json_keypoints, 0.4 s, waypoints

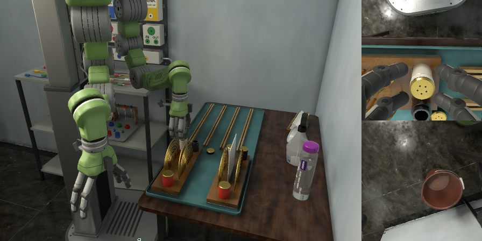R 202 -536 155, 0 0 -100, 48 88 0, 126, tips 18 -74 147, 18 74 147, -18 74 147, -18 -74 147. L 333 -67 92, 0 0 -100, 18 98 0, 29, tips 19 22 146, 18 -23 146, -18 -22 146, -18 22 147. Base. Camera 511 -1138 698, -14 88 -45, 99 16 -1
{"right": {"points": [202.4, -535.9, 274.7, 167.1, -599.8, 154.7, 237.4, -471.7, 154.7], "thumb": [18.4, -73.8, 146.7], "index": [18.4, 73.7, 146.7], "middle": [-18.4, 73.7, 146.7], "ring": [-18.4, -73.7, 146.7]}, "left": {"points": [332.9, -66.2, 212.3, 337.3, -42.6, 92.3, 328.7, -90.6, 92.4], "thumb": [18.6, 22.2, 146.2], "index": [18.4, -22.6, 146.5], "middle": [-18.4, -22.1, 146.3], "ring": [-18.4, 22.4, 146.6]}, "base": [0.0, 0.0, 0.000]}

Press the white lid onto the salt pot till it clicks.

{"right": {"points": [202.1, -535.8, 274.8, 166.9, -599.8, 154.8, 237.2, -471.7, 154.8], "index": [18.4, 73.6, 146.7], "middle": [-18.4, 73.6, 146.7]}, "left": {"points": [328.6, -65.8, 213.0, 332.9, -42.1, 92.9, 324.3, -90.1, 93.0], "thumb": [18.9, 21.8, 146.2], "index": [18.4, -22.9, 146.4], "middle": [-18.4, -22.9, 146.5], "ring": [-18.4, 22.5, 146.6]}, "base": [0.0, 0.1, 0.000]}
